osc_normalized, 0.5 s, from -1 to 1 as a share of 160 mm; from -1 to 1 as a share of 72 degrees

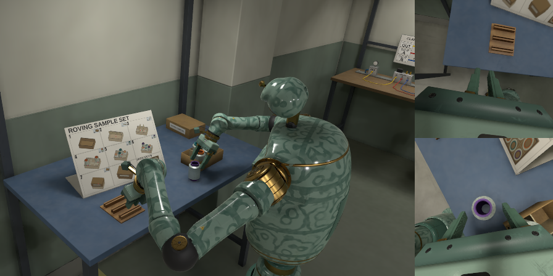R 490 -204 91, 26 41 -87, 83 -55 -1, 80. L 490 298 167, 47 -17 -87, -34 -94 0, 18. Base. Camera -125 1135 937, 36 -83 -44, -90 -43 9

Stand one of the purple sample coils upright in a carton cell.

[0.037, 0.046, -0.105, 0.000, 0.000, 0.000, -0.45, 0.000, 0.000, 0.000, 0.000, 0.000, 0.000, 0.67, 0.000, 0.000, 0.000]
